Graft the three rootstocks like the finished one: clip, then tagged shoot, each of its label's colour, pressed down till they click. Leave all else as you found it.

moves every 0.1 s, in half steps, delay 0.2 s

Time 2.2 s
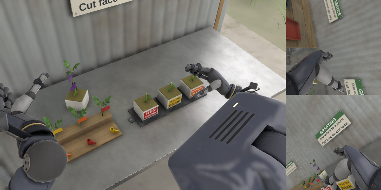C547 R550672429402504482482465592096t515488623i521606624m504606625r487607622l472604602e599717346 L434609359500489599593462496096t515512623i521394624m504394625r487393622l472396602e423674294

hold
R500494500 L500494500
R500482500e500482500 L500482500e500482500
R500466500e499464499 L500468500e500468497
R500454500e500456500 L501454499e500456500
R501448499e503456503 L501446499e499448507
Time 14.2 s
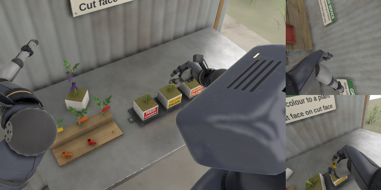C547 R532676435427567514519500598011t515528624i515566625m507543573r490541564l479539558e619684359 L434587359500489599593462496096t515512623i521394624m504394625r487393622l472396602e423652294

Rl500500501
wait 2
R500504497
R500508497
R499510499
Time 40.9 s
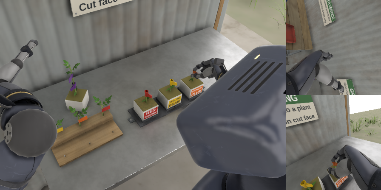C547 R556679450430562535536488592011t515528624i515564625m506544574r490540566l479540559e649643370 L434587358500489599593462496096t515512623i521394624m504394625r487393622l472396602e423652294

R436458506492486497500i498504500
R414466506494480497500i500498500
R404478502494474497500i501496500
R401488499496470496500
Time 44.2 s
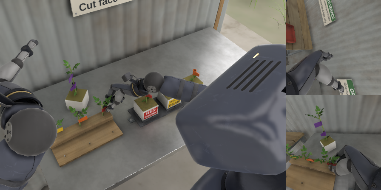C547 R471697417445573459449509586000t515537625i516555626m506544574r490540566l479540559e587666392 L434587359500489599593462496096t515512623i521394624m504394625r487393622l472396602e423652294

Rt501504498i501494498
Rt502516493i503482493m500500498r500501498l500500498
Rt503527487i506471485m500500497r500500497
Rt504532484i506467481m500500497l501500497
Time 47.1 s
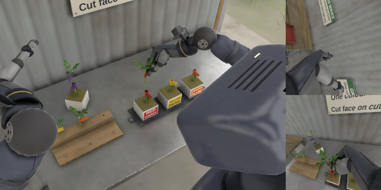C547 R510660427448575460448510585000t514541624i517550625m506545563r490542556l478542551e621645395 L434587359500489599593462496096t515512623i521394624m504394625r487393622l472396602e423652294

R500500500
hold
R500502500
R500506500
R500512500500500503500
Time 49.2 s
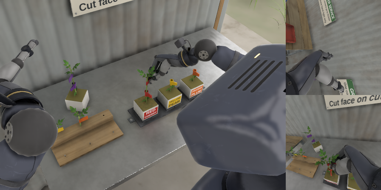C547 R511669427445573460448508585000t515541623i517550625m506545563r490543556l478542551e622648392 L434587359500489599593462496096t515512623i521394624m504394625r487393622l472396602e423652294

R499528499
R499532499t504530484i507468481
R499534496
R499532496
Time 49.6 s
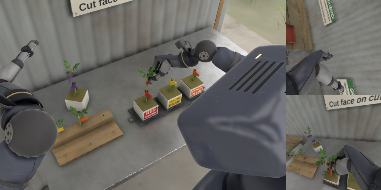C547 R511670427444573460448507585000t515541623i517550625m506545563r490543556l478542551e622649392 L435587358500489599593462496096t515512623i521394624m504394625r487393622l472396602e423652294

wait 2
R500516497500500497500t502519492i503480490
R504502501501500499500t500503499i500496499
R520494517t500499500i499501500
R538486533t500498500i499502500
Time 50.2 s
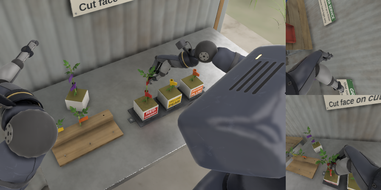C547 R511670427444573461448506585000t515541623i517550625m506545563r490543556l478542551e623649392 L435587358500489599593462496096t515512623i521394624m504394625r487393622l472396602e423652294

R552480542t500497500i500503500
R556480532t500494500i500507499m500500502r500499501l500499501
R554492489499502501500t500486501i499515500r500498504l500500503 L503500500
R545506443499506501500t500489501m500499507l500498505e571454464
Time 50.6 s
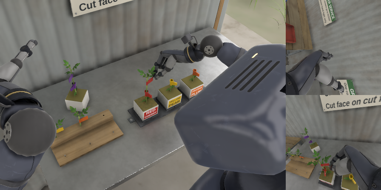C547 R518668433444573461448506585000t515538624i517553626m506545563r490543556l478542551e626646391 L434587359500489599593462496096t515512623i521394624m504394625r487393622l472396602e423652294

R522518411499508501500t500492500m500497506r500499507l500499503
R503526400497510503500t500497500i499504500m500499507l501498505 L499500496
R483534399496512504500m500500505r500500504
R469538405496514504500r500500502l501499503
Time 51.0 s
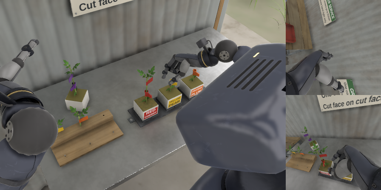C547 R527668424442572463452506587014t515526624i516567626m507543569r490541561l478540555e639638385 L435587359500489599593462496096t515512623i521394624m504394625r487393622l472396602e423652294

R453538415494516503500r500500502l500500502
R439538426496516504500m500500501
R424538443496516504500
R414540458496516504500 L500500500
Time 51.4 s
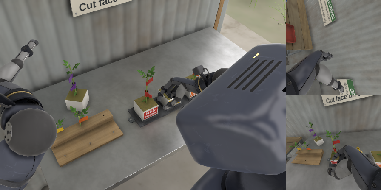C547 R520676403436570466461508592016t515525624i515569625m507543573r490541565l479539559e640642382 L434587359500489599593462496096t515512623i521394624m504394625r487393622l472396602e423652294

R407538476497516503500
R403536492497514503500
R402530506497510503500
R402528517499506501500e398542502
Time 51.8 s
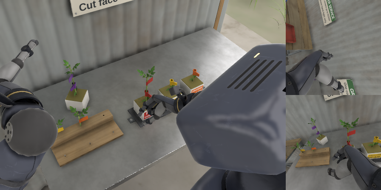C547 R502684394430566472472510595016t515525624i515569625m507543574r490541566l478539560e622668379 L434587359500489599593462496096t515512623i521394624m504394625r487393622l472396602e423652294

R403526530e401524510
R406522538e407512510
R415516541e416502512
R426514539e429496510
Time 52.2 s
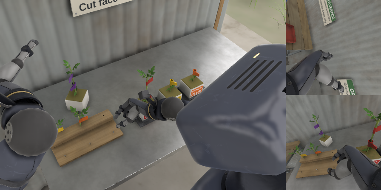C547 R478691398428565475476511596016t515525624i515569625m507543574r490541566l478539560e594679380 L434587359500489599593462496096t515512623i521394624m504394625r487393622l472396602e423652294

R444510535e443494508
R460506525e460494505
R480504514e480496503
Re494500500
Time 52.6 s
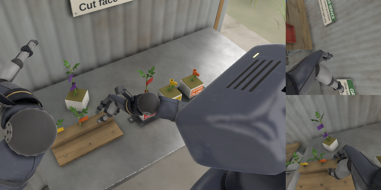C547 R463694406428565475476511596016t515525624i515569625m507543574r490541566l478539560e581677381 L434587359500489599593462496096t515512623i521394624m504394625r487393622l472396602e423652294

R501500501
hold
R499500499t500504500i500495500
R487504496500502500500t500505500
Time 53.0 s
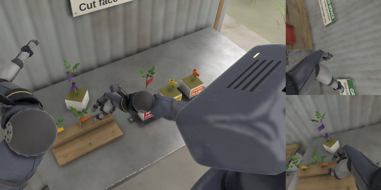C547 R461694407428565475476511597016t515525624i515569625m507543574r490541566l478539560e580677381 L434587359500489599593462496096t515512623i521394624m504394625r487393622l472396602e423652294

R476508490i500495500
R469508485501502501500t500504500i500494500
R469508485t500504500i500494500
R475508488t500504500i501494500
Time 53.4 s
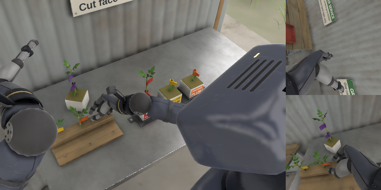C547 R458695405428565476477511597009t515529624i515564626m507543574r490541566l478539560e577678380 L434587359500489599593462496096t515512623i521394624m504394625r487393622l472396602e423652294

R482506493t500504500i501494500
R490502496t500504500i501494500
Rt500504500i501494500
Rt500504500i501494499
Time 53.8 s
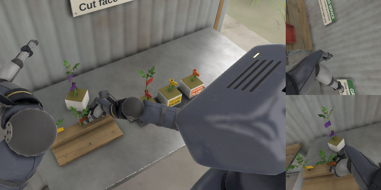C547 R452697403428565476477510597001t515534624i516557626m507543574r490541566l478539560e572679378 L434587359500489599593462496096t515512623i521394624m504394625r487393622l472396602e423652294

Rt500505500i500496499
Rt500505500
Rt501506498i501493498
Rt502518492i504480491m500500498r500500497l501500498
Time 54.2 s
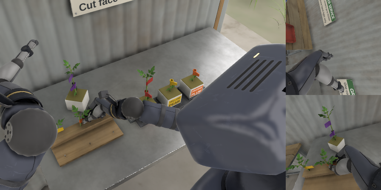C547 R452697403428565476477510597000t515538625i517552626m507543574r490541566l478539560e571679378 L434587359500489599593462496096t515512623i521394624m504394625r487393622l472396602e423652294

Rt504528486i507469483m500500497
Rt504531484i507468481m500500497l501500497
Rt504532484m500500497r500500497l501500497
Rm500500497
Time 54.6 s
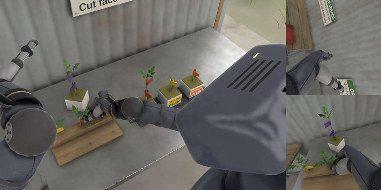C547 R452697403428565476477510597000t515539624i517549625m507543572r490541564l479539558e571679378 L434587359500489599593462496096t515512623i521394624m504394625r487393622l472396602e423652294

Rm500500497r500500497l500500498
Rt505531484m500500497r500500497l500500498
hold
Rm500500497r500501497l500501498
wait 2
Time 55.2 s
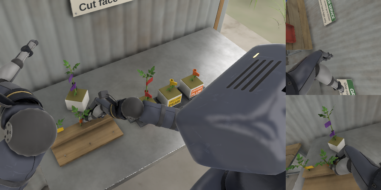C547 R452697403428565476478510597000t515540624i517549625m507543566r491541558l479540553e571679378 L434587359500489599593462496096t515512623i521394624m504394625r487393622l472396602e423652294

R503500500m500501498r499501498l500501498
hold
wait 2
R501486501
R500472500e500488514
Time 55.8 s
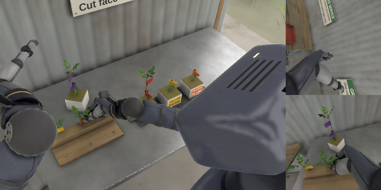C547 R452697403428565476477510597000t515540624i517549625m507544563r490542556l478541551e572679378 L434587359500489599593462496096t515512623i521394624m504394625r487393622l472396602e423652294

R500464500
R500462500
R501452501
R504440504
